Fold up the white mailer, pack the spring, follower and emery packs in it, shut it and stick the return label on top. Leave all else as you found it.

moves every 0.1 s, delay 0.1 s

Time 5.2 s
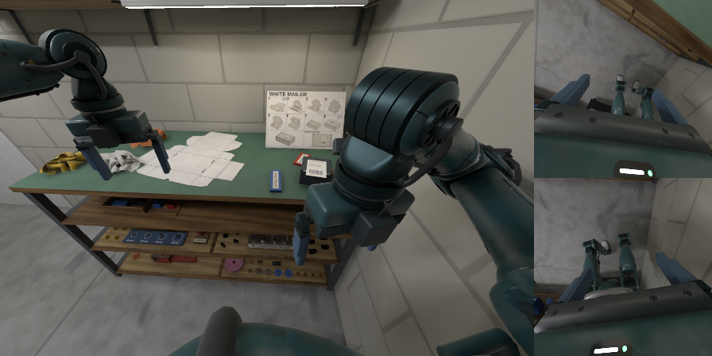C538 R527568286500600500598500519110e590547312 L428560330500600500598500520110e387517268

hold
B501501499
B504504498
B507508496
B511511494
B515515492
B519519491
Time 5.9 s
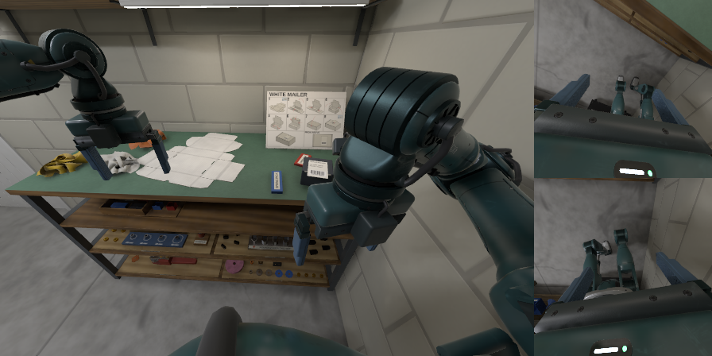C538 R527568286500600500598500519110e590547312 L428560330500600500598500520110e387517268

B522522489
B524525487
B527527485
B530530484
B532532483
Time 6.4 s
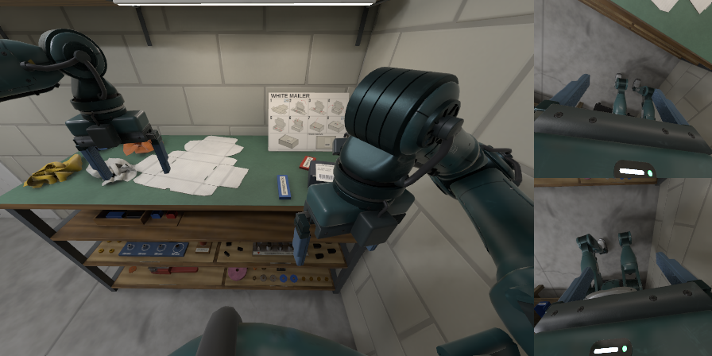C538 R527568286499600500598500519110e589547313 L428560330500600500598500520110e387517268

B533534483
B536535481
B537536481
B537537480
B537538480
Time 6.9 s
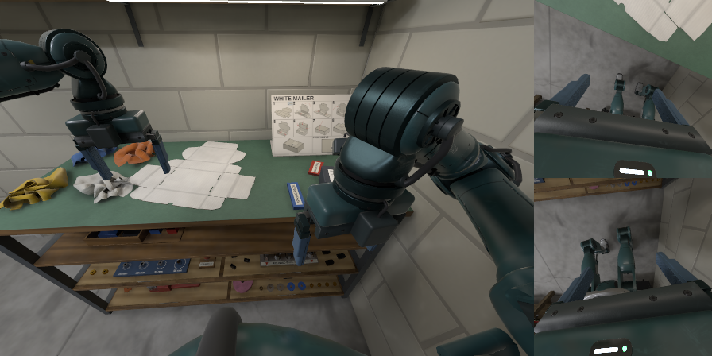C538 R527568286500600500598500519110e590547312 L428560330500600500598500520110e387517268

B538538480
B538537481
B537537480
B536536481
B534534482
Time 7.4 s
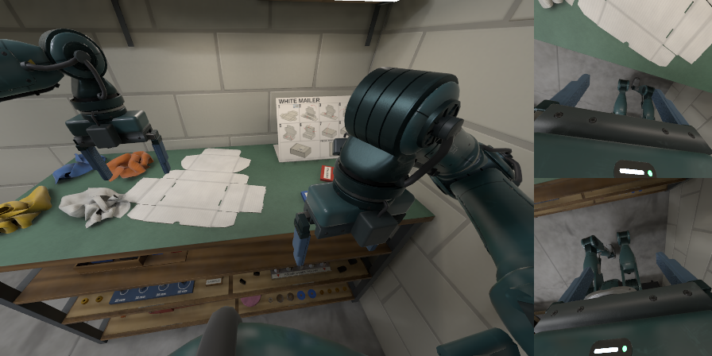C538 R527568286500600500598500519110e590547312 L428560330500600500598500520110e387517268

B532532483
B530530484
B528528485
B526526487
B522523488
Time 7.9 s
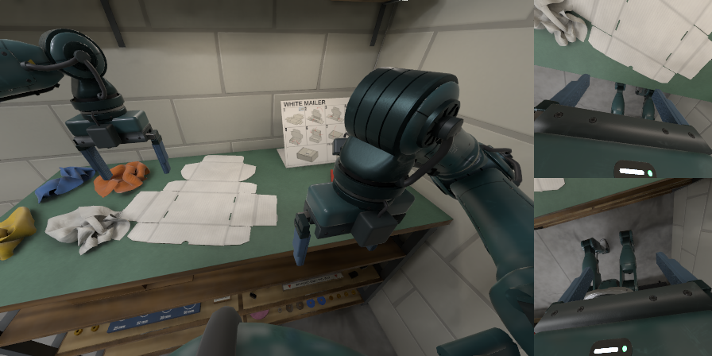C538 R527568286500600500598500519110e590547312 L428560330500600500598500520110e387517268

B519520490
B516516491
B512512493
B508508496
B505505498
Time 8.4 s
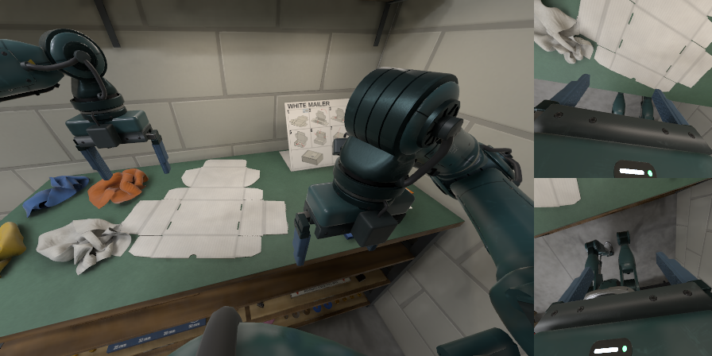C538 R527568286500600500598500519110e590547312 L428560330500600500598500520110e387517268

hold
hold
hold
hold
hold
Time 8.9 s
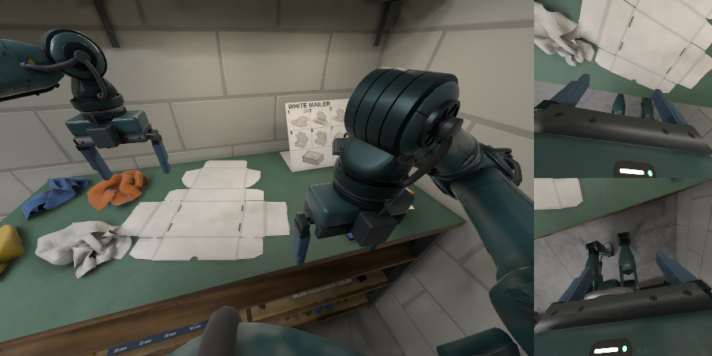C538 R527568286500600500598500519110e589547312 L428560330500600500598500520110e387517268

hold
R500504500e500504500 L500504500e500504500
R500511500e500511500 L500511500e500511500
R500519500e500519500 L500519500e500518500
R500524500e501523500 L500524500e499522500
R500525500e501524499 L500525500e499523500
